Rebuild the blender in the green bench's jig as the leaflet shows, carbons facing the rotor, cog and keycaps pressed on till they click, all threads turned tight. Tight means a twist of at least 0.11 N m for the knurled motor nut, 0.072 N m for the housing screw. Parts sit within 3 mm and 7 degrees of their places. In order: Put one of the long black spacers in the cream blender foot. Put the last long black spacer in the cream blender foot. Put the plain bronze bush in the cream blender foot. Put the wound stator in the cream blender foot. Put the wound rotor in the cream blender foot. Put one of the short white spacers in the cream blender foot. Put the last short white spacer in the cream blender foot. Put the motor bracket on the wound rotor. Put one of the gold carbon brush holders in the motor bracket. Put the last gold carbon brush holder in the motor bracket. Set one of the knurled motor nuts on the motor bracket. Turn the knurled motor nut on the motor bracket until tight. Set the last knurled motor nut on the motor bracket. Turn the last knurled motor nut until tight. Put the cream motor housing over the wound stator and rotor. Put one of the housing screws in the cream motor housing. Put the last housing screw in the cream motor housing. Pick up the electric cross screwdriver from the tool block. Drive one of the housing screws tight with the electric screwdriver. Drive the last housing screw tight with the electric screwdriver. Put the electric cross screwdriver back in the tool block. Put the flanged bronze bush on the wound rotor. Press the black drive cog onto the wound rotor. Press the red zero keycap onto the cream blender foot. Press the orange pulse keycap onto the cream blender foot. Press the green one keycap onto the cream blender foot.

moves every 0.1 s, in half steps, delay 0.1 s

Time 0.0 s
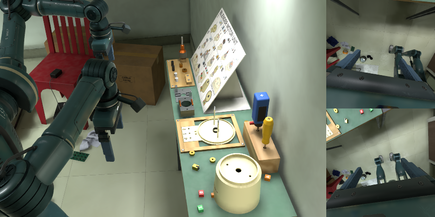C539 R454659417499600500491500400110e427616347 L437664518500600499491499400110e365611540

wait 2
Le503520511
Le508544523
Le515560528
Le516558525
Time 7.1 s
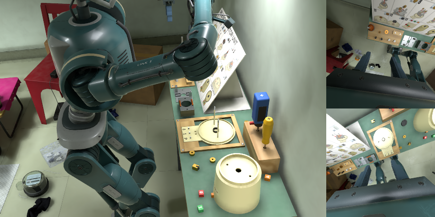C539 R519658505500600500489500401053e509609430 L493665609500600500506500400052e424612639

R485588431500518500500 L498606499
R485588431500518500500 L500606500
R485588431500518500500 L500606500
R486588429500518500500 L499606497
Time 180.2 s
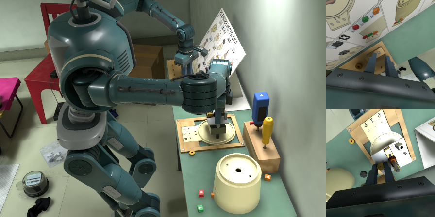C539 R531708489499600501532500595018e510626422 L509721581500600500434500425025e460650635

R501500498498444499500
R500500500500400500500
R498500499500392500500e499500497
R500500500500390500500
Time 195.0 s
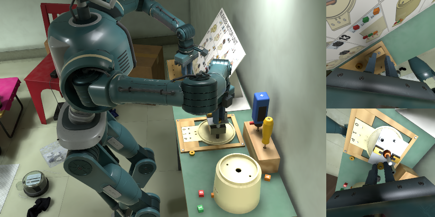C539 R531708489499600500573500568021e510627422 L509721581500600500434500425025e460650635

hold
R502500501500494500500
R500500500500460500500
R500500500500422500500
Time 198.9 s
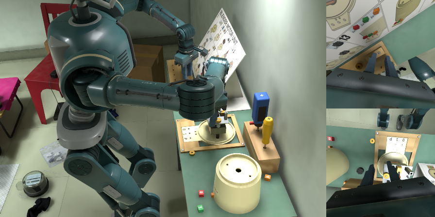C539 R520705482485599492453500588035e508628417 L509721581500600500434500425025e460650635

R462522469488434514500
R464522470487434511500
R465522468487436511500
R467524469485438510500
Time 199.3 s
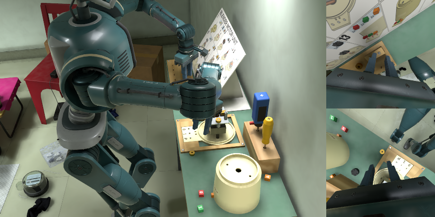C539 R513709476484596478421500562035e509628419 L509721581500600500434500425025e460650635

R471528473485442508500
R474532477486448504500
R482540483490462502500
R489546487493474501500
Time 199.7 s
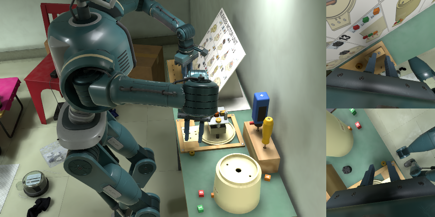C539 R507714470491593463403500523035e511630422 L509721581500600500434500425025e460650635

R495540493497486501500
R497526496
R498516499500500500500e502506508
R500510500e502500508
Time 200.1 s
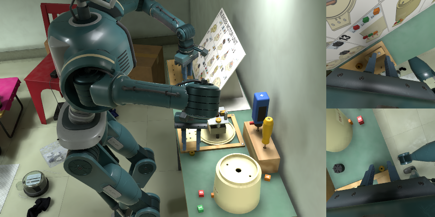C539 R505722468495592460401500511035e512634425 L509721581500600500434500425025e460650635

hold
R500502500500500500500
hold
hold
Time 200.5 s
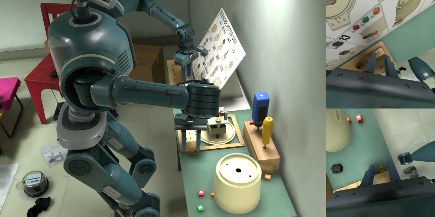C539 R505724468495591460401500511035e512634426 L509721581500600500434500425025e460650635

hold
R502510501
R504522502
R504526502
R504522502
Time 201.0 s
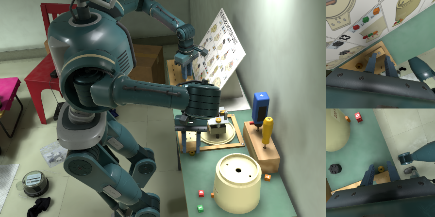C539 R506727468495591460401500511035e513637427 L509721581500600500434500425025e460650635

R501516503
R499512502
R500506500
hold
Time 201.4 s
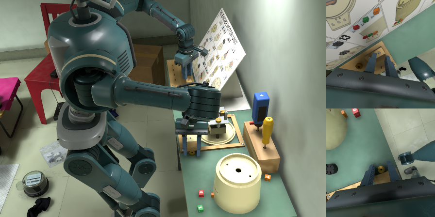C539 R506730469495591460401500511035e513638428 L509721581500600500434500425025e460650635

hold
R500500500500500500464
hold
hold
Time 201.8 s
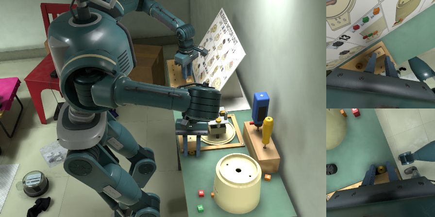C539 R506730469495591460401500511022e513638428 L509721581500600500434500425025e460650635

hold
hold
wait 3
R500486500
R500472496
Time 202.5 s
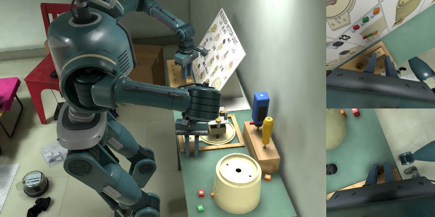C539 R506730469495591460401500511019e513638428 L509721581500600500434500425025e460650635

R499462484
R500464470
R499484459
R498508456
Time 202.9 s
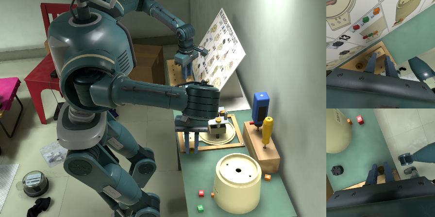C539 R506723466496591460401500511019e511634423 L509721581500600500434500425025e460650635

R499522468
R499524484
R500520496
R500514500
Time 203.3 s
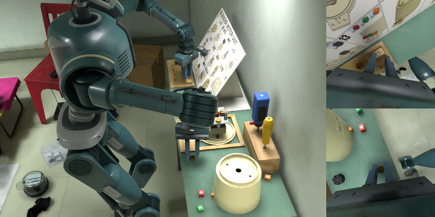C539 R506726459495591460401500511019e509635418 L509721581500600500434500425025e460650635

hold
hold
hold
R500502500
R501504498
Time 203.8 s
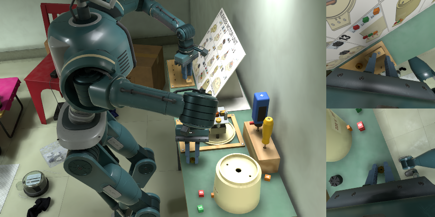C539 R506728459495591460401500511019e509636418 L509721581500600500434500425025e460650635

R500506500
R500506500
R500506500e497514496
R500506500e495522493
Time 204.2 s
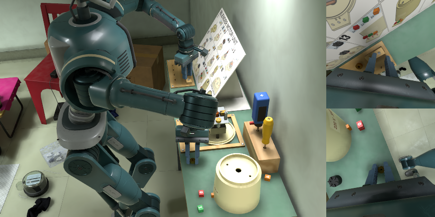C539 R506729459495591460401500511019e509637418 L509721581500600500434500425025e460650635

R500506500e496520495
R500506500
R500500500 L500500500
hold
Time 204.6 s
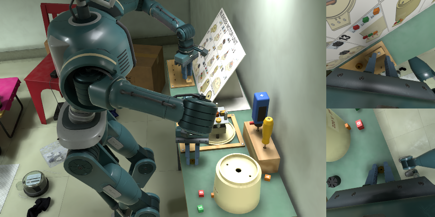C539 R506730459495591459401500511019e509640417 L509721581500600500434500425025e460650635

hold
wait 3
R500500500500500500513
hold
hold
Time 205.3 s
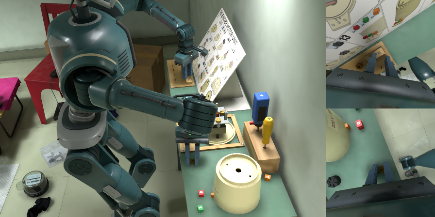C539 R506730459495591460401500511027e509640417 L509721581500600500434500425025e460650635

hold
hold
R500490500
R500476500
R500462500504500500500
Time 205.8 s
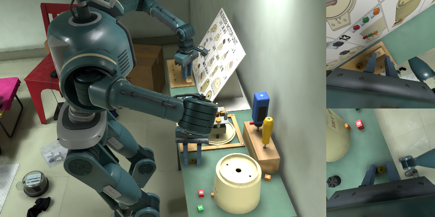C539 R506729459495591460401500511032e509639417 L509721581500600500434500425025e460650635

R499454502507502499504
R501464503514502499500
R501484503522504496500
R501504503530506495500
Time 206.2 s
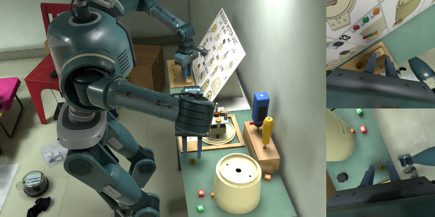C539 R506721459496594465401500512036e506634412 L509721581500600500434500425025e460650635

R499514506532508495500
R501516507532506495500
R502514505528506494500
R501512503522504496500
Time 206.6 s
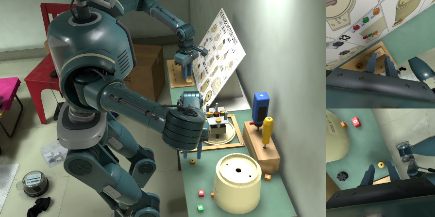C539 R506723460498599487401500517036e498636400 L509721581500600500434500425025e460650635

R501508503515504497500
R502504501508502498500
R500502500504502500500
hold
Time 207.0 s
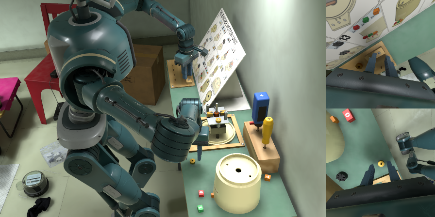C539 R506724461500600498402501519036e493637395 L509721581500600500434500425025e460650635

R500502500
hold
hold
hold
R499510502e506500506
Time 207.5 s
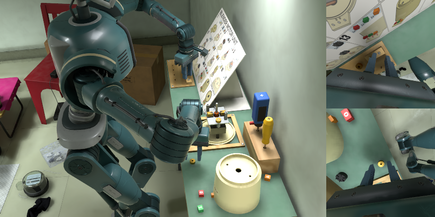C539 R506725461500600500402500520036e492638394 L509721581500600500434500425025e460650635

R501520503501500498500e506504506
R501522503e504510505
R499520502e504508505
R500516500
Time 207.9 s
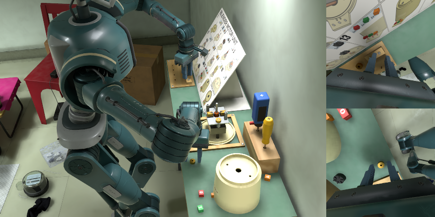C539 R506728461500600500402500520036e493639395 L509721581500600500434500425025e460650635

R500510500
hold
hold
R502500501500498500464
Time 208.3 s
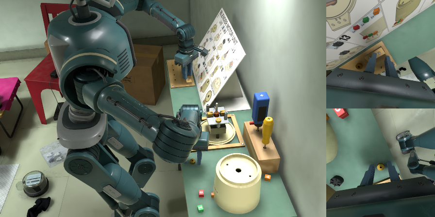C539 R506730461501600500402501520036e494640396 L509721581500600500434500425025e460650635

hold
R500500500
hold
hold
